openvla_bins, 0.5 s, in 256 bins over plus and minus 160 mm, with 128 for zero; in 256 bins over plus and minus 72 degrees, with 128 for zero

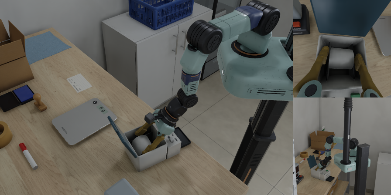R -11 153 886, -62 69 37, -30 -65 70, 72. Camera 796, 1 -73 -68

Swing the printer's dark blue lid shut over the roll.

131 96 99 128 118 118 185
